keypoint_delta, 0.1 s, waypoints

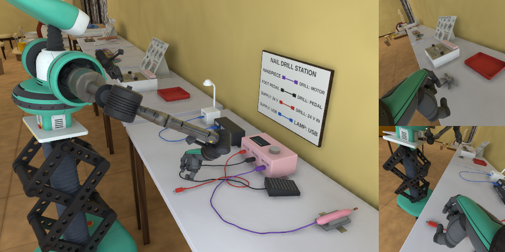R -27 624 951, -40 90 -14, -34 -1 94, 17, tips 17 25 106, 17 69 108, 6 43 75, -10 41 65, -22 39 59. L -397 513 1795, 41 91 10, 21 2 -98, 16, tips 17 -25 106, 17 -69 107, 6 -43 74, -10 -40 66, -22 -39 60. Base. Camera 686, -1 41 91, 100 1 0

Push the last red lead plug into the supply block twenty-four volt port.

R503525501503501496500501504t500501500i500500500m500500500r500500500l500500499 L500500500500500496498500505t499501501i500500500m500500500r500500499l500500500 B500500500
